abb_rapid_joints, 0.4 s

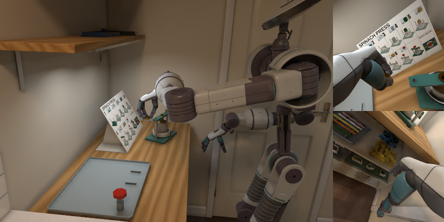R joints -40 20 15 132 13 -55 13, 232 -385 753, -9 -6 -99, 99 -14 -8, 119, tips 21 -14 152, 30 130 154, 6 130 155. L joints 85 14 -87 98 40 -87 83, 667 -169 1058, 1 0 -100, -100 3 -1, 14, tips 21 -41 152, 30 -70 153, 5 -80 156. Torso joints 564. Base. Camera 454 1233 1555, 7 -95 -31, -100 -8 3
T_ROB_R: MoveAbsJ [-40.2,19.8,14.6,131.7,12.7,-54.9,13.5], vmax, fine, tool0;
T_ROB_R: g_MoveTo 119.0;
T_ROB_R: Set_thumb [21.4,-13.6,151.9];
T_ROB_R: Set_index [29.9,129.6,153.6];
T_ROB_R: Set_middle [5.8,130.3,154.5];
T_ROB_L: MoveAbsJ [85.1,13.9,-87.0,98.4,40.4,-86.7,83.2], vmax, fine, tool0;
T_ROB_L: g_MoveTo 13.6;
T_ROB_L: Set_thumb [21.4,-41.2,152.5];
T_ROB_L: Set_index [30.2,-69.8,152.8];
T_ROB_L: Set_middle [4.6,-80.5,156.0];
Set_torso [563.9];
Set_base [0.0,0.0,0.0];

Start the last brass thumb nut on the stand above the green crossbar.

T_ROB_R: Set_thumb [21.2,-13.5,151.9];
T_ROB_R: Set_index [30.0,129.5,153.6];
T_ROB_R: Set_middle [5.7,130.2,154.5];
T_ROB_L: MoveAbsJ [85.6,7.5,-86.6,98.1,40.7,-91.9,87.2], vmax, fine, tool0;
T_ROB_L: g_MoveTo 0.0;
T_ROB_L: Set_thumb [19.2,-55.6,147.7];
T_ROB_L: Set_index [30.0,-70.2,152.9];
T_ROB_L: Set_middle [6.6,-64.5,148.9];
